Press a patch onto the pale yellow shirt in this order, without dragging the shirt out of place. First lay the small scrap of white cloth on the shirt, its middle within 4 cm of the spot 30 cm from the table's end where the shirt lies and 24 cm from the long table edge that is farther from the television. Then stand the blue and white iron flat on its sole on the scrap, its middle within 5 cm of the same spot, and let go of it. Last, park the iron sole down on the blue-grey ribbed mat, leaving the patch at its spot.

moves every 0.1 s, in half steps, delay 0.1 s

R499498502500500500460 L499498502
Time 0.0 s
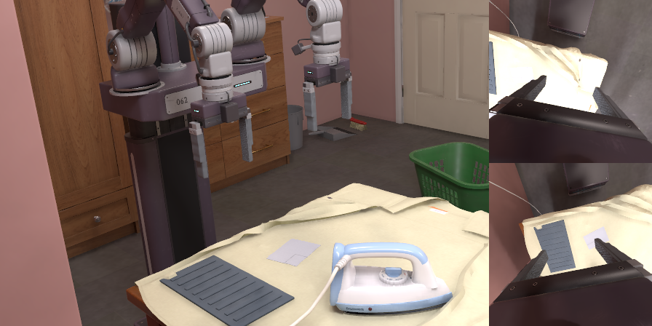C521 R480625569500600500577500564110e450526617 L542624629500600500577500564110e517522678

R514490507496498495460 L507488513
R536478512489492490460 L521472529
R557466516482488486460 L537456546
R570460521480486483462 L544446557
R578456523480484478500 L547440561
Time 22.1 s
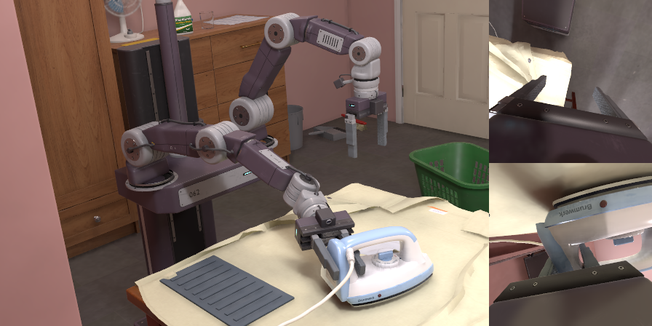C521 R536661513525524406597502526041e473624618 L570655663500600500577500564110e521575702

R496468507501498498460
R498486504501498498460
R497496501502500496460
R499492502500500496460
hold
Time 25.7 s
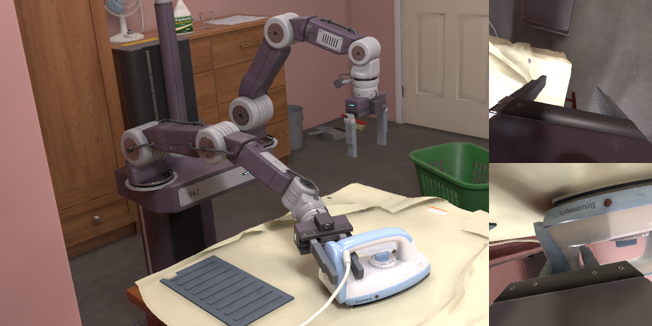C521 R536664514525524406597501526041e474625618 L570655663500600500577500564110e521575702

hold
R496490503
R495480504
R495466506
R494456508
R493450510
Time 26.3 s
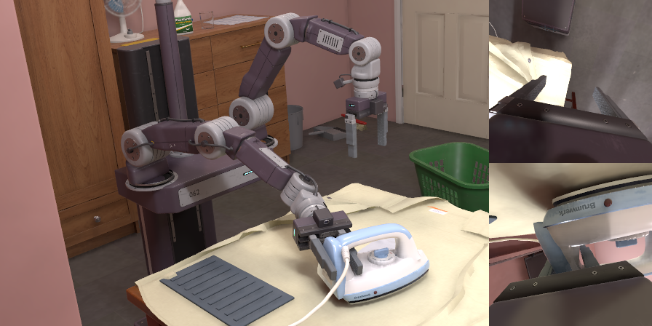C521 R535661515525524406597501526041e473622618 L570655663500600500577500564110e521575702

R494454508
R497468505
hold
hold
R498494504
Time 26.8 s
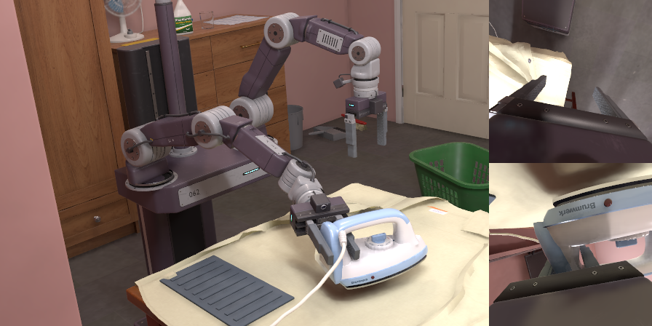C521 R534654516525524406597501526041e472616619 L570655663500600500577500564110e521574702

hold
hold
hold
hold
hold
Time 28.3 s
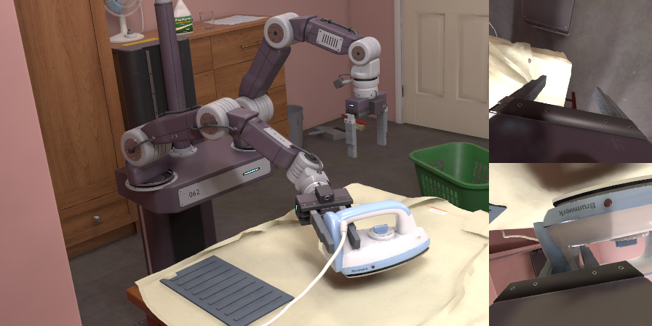C521 R536653525519524405598501520041e475612625 L570655663500600500577500564110e521574702

R516494610501520498500 L499498502
R516494612501520498500
R516500608502520496500
R512514590502518496500
R508528567499514497500
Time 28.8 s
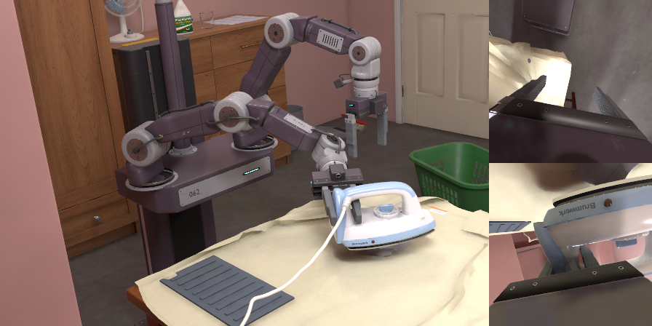C521 R541654556500524403600501500041e484613640 L570655663500600500577500564110e521575702

R503534538
R500532513
R498524504502500496500
R498516504
R498504504
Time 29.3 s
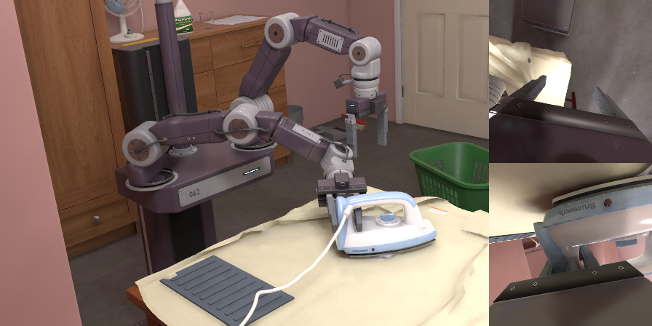C521 R542662562495524403600501495041e488623645 L570655663500600500577500564110e521575702

hold
hold
hold
R497496501500500496500
R499496502501500494500
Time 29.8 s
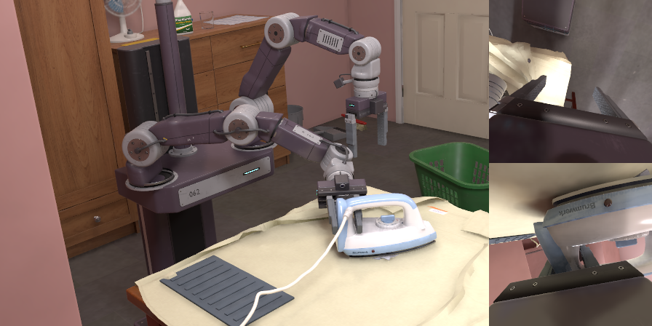C521 R542663562495524403600501496041e488623645 L570655663500600500577500564110e521575702

R497498501501500498529
R497496501501500498500
hold
hold
hold
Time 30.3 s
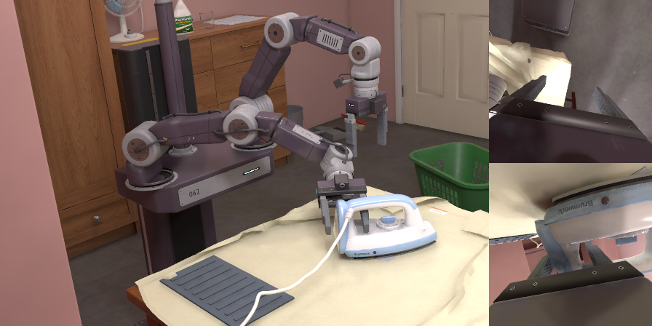C521 R542663562496524403600500496070e488623645 L570655663500600500577500564110e521575702

R499502502
R499502506
R498500521
R497496539
R498492560
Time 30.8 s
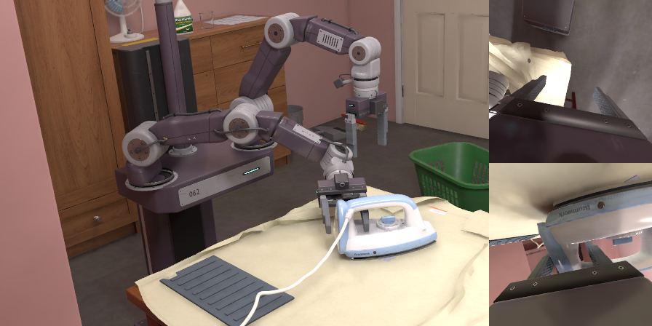C521 R542664565496524403600500496070e488623646 L570655663500600500577500564110e521575702

R500490572
R499492572
R499494558
R498496530
hold
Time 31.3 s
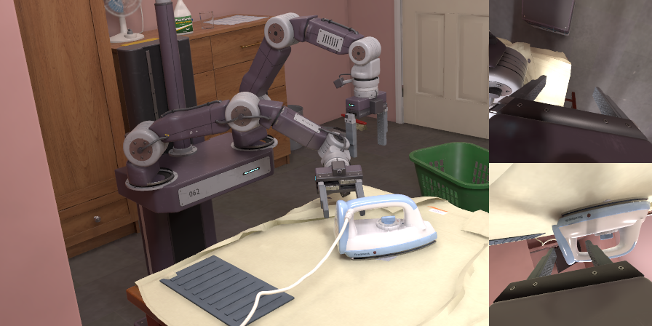C521 R543662582496524403600500496070e489617655 L570655663500600500577500564110e521575702

R497498501
hold
hold
hold
hold
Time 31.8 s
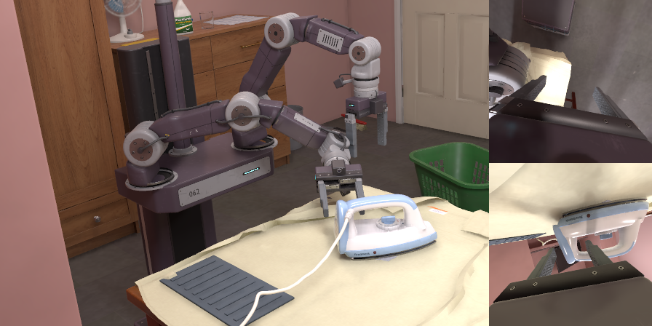C521 R543662582496524403600500496070e489617656 L570655663500600500577500564110e521575702

hold
hold
hold
hold
R499500472500498500500
R500504444500496500500
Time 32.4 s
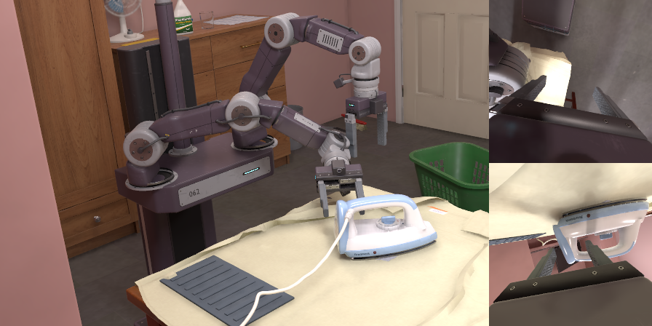C521 R543662582496524403600500496070e489617655 L570655663500600500577500564110e521575702

R500506432500496500500
R500504436500496500500
R500502448
R501500464498496499500
R499500481
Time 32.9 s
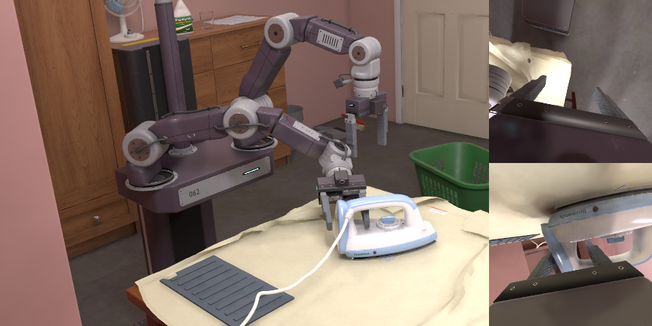C521 R543663568498525403600500498070e488621647 L570655663500600500577500564110e521575702

hold
hold
R497498501500500500482
hold
hold
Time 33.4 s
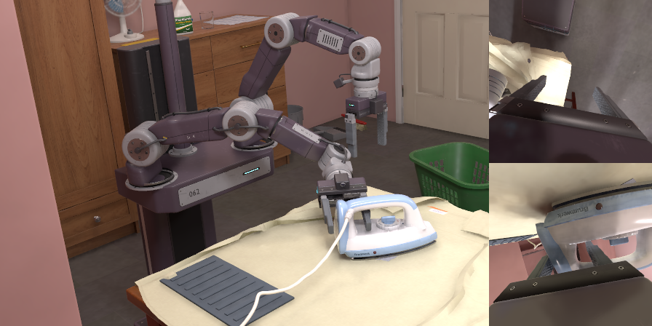C521 R544663564500524403600500500070e488621646 L570655663500600500577500564110e521575702

hold
R497498501500500500460
R497498501500500500460
R497498501500500500490
R497498501500500500490
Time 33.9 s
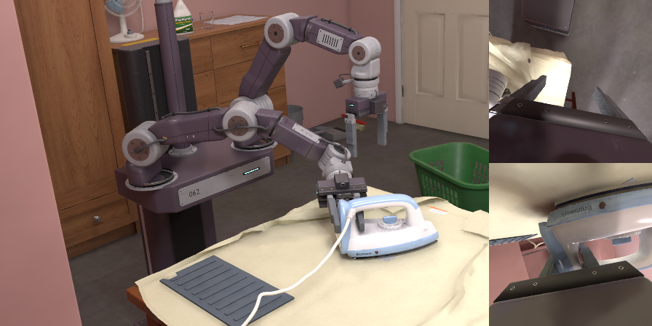C521 R544663564499524403600500499041e488621646 L570655663500600500577500564110e521575702

R497498501500500500490
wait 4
R498498499
hold
hold
R496500500
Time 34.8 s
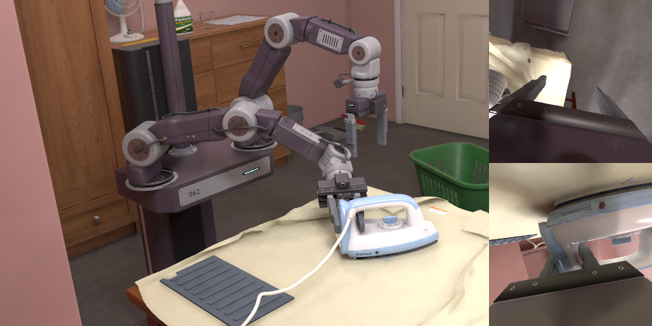C521 R544663564499524403600500499041e488621646 L570655663500600500577500564110e521575702

hold
R496498500
R497490501
R497482501
R497470501
R497460501
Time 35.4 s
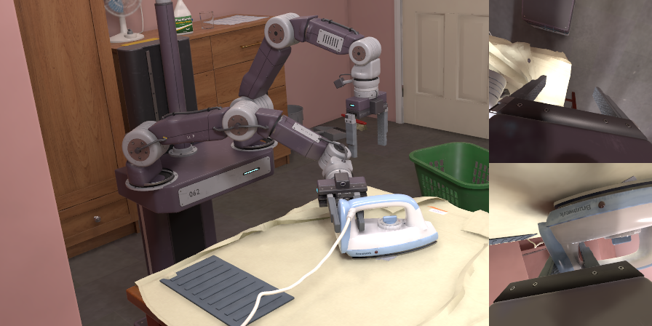C521 R544663564499524403600501499041e488620646 L570655663500600500577500564110e521575702

R499452502
R498452504
R499468502
R499486502
hold
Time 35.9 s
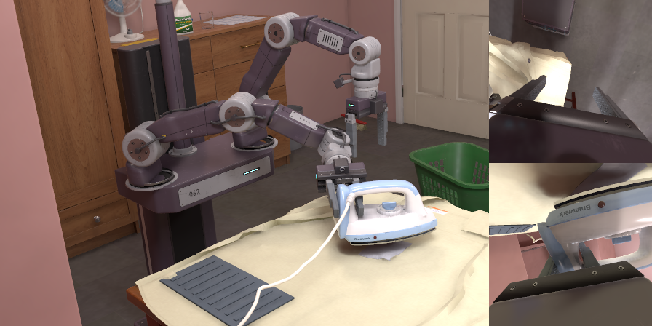C521 R543654564499524403600502499041e486615646 L570655663500600500577500564110e521575702

hold
hold
R471492499500506496500
R441492492500516496500
R412492487502524496500
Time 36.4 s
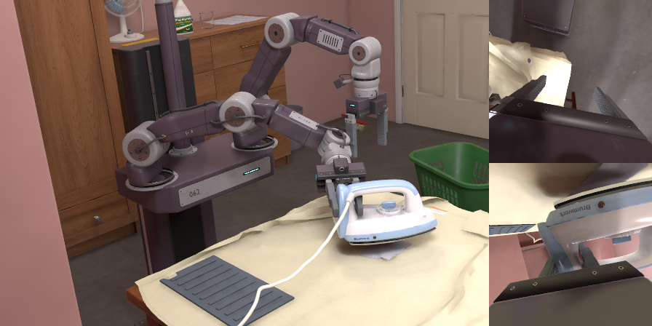C521 R543654564499524403600502499041e486614646 L570655663500600500577500564110e521575702

R393494484502530496500
R382492483499532497500
R378494483499534497500
R377494485499536497500
R377492485499536497500
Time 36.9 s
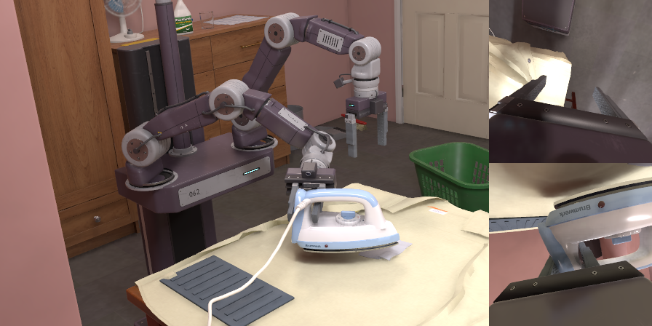C521 R515653559474524407596501473041e481605642 L570655663500600500577500564110e521575702

R377492485499534497500
R378492488499534497500
R378494488499534497500
R379494489499536497500
R380494487497536496500
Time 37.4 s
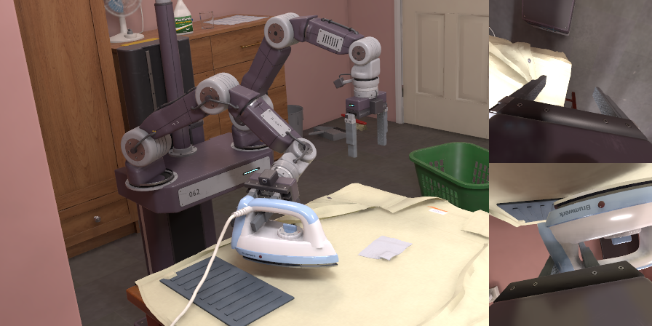C521 R486652556449524417585502448041e474599635 L570655663500600500577500564110e521575702

R384498489497534496500
R400510493499528497500
R423524496499520497500
R458532498498512499500
R484532501
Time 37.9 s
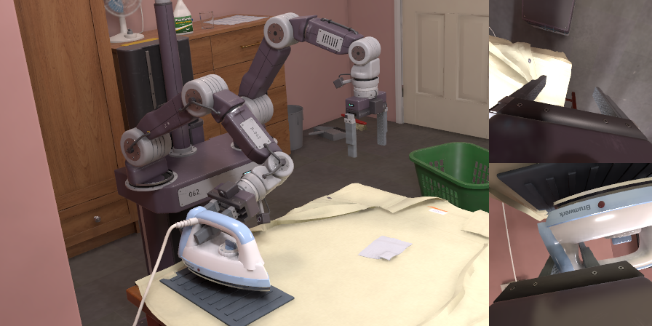C521 R456655552427524436566501425041e467598627 L570655663500600500577500564110e521575702

R496524503
R498514504497500496500
R500506504
hold
hold
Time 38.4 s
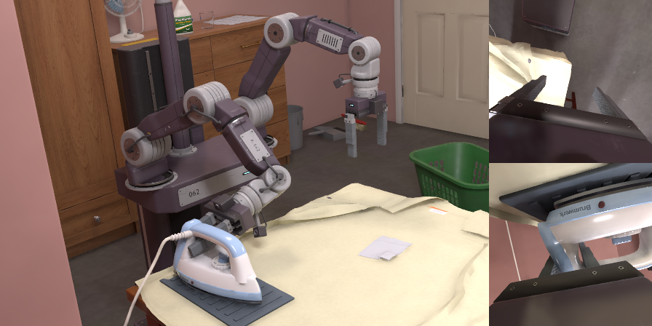C521 R454661552426524438564499423041e469602624 L570655663500600500577500564110e521575702

hold
hold
hold
hold
hold
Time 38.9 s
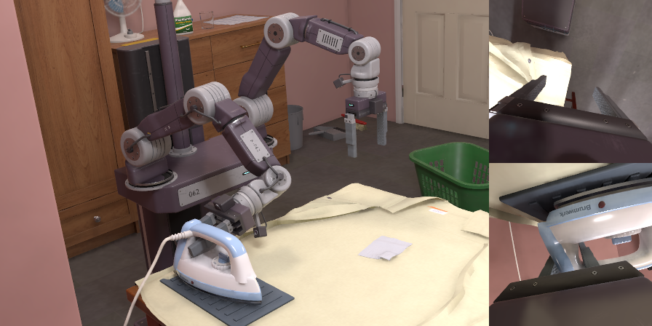C521 R454661552426524438564499423041e469602624 L570655663500600500577500564110e521575702

hold
hold
hold
hold
R500502500502500501529
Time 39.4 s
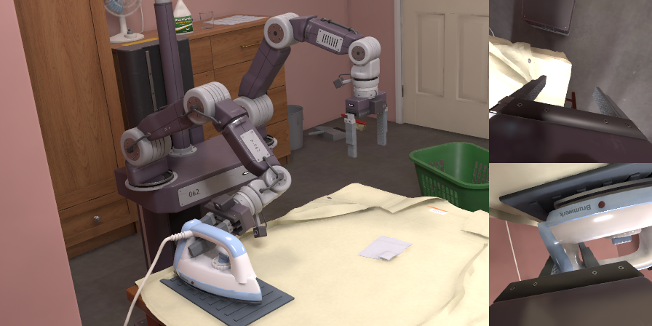C521 R454661552426524438564499423041e469602624 L570655663500600500577500564110e521575702

hold
hold
R499500502501500498500
hold
R496500503
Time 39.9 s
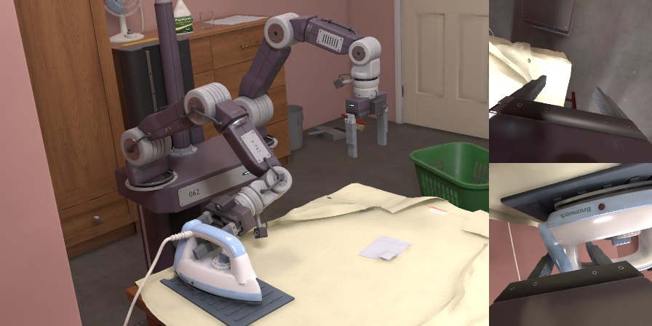C521 R454662552425524438564500423070e469602624 L570655663500600500577500564110e521575702

R499502502
R509500509
R521498520
R533494531
R542492540
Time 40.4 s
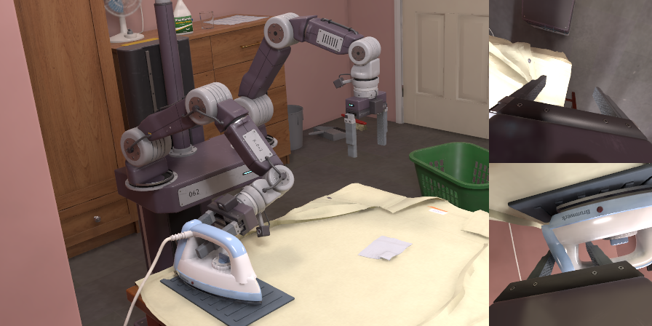C521 R456662553426524438564500423070e470602625 L570655663500600500577500564110e521575702

R544492541
R541492538
R537482533
R533468531
R532448530
